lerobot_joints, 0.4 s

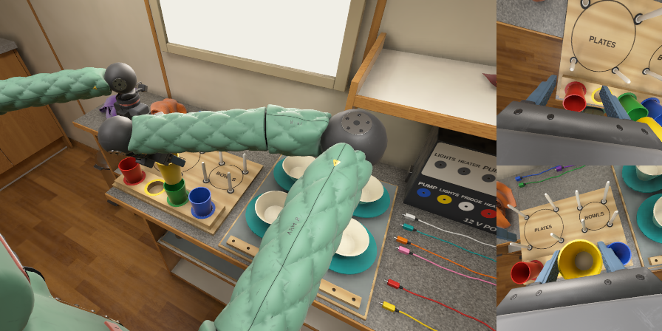R joints 108 10 -90 123 -107 97 -68, 562 182 204, 59 -1 -81, 0 -100 0, 67. L joints 120 69 -111 119 -78 91 -132, 641 394 166, 0 0 -100, 0 -100 0, 82. Torso joints 509. Base. Camera 137 -334 765, 62 37 -69, 49 -87 -3
{"right_j1.pos": 108.1, "right_j2.pos": 9.6, "right_j3.pos": -89.9, "right_j4.pos": 122.6, "right_j5.pos": -106.8, "right_j6.pos": 97.3, "right_j7.pos": -68.0, "right_grip.pos": 61, "left_j1.pos": 119.9, "left_j2.pos": 69.3, "left_j3.pos": -110.7, "left_j4.pos": 119.0, "left_j5.pos": -77.8, "left_j6.pos": 91.4, "left_j7.pos": -131.8, "left_grip.pos": 74, "t1.pos": 508.5, "forward.pos": 0.0, "left.pos": 0.0, "turn_left.pos": 0.0}

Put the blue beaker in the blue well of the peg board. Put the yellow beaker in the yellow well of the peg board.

{"right_j1.pos": 107.0, "right_j2.pos": 1.6, "right_j3.pos": -91.0, "right_j4.pos": 115.5, "right_j5.pos": -108.4, "right_j6.pos": 96.7, "right_j7.pos": -66.9, "right_grip.pos": 57, "left_j1.pos": 117.6, "left_j2.pos": 72.2, "left_j3.pos": -112.0, "left_j4.pos": 115.9, "left_j5.pos": -81.4, "left_j6.pos": 90.4, "left_j7.pos": -137.7, "left_grip.pos": 74, "t1.pos": 508.9, "forward.pos": 0.0, "left.pos": 0.0, "turn_left.pos": 0.0}
